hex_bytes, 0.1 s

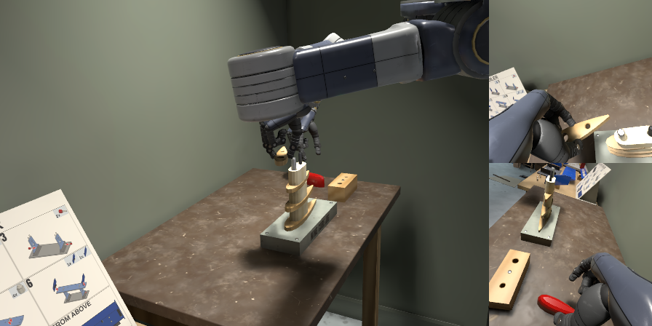R 183 408 1355, 22 95 -22, -71 0 -70, 36, tips 15 12 124, 15 82 126, 7 43 74, -10 41 66, -21 39 60. L 62 276 936, 2 99 17, 99 0 -12, 11, tips 15 -27 124, 16 -63 125, 7 -43 69, -9 -40 61, -20 -38 55. Base. Camera 509, -2 30 95, 100 6 0

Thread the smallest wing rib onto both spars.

7FD7FD8018008008009FD80080080080080080080080080080080080080080080092C84283F7C680F952FFF800800800800800800800800800800800800800800800800800800
